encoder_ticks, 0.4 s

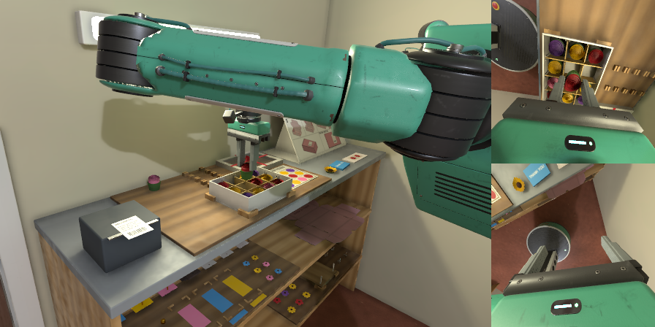R joints 146 79 -127 124 -72 100 -137, 412 -406 1074, 0 0 -100, 0 -100 0, 110. L joints 98 45 -104 111 -87 80 -11, 535 190 913, -1 0 -100, 97 23 -1, 34. Torso joints 587. Base. Camera -106 654 1195, 77 -55 -33, -57 -82 4
3704,2951,606,3461,1226,3184,491,110,3165,2555,866,3316,1057,2960,1927,34,587,0,0,2048

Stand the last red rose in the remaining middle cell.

3704,2951,606,3460,1226,3184,491,110,3141,2554,856,3313,1032,2942,1928,33,587,0,0,2048
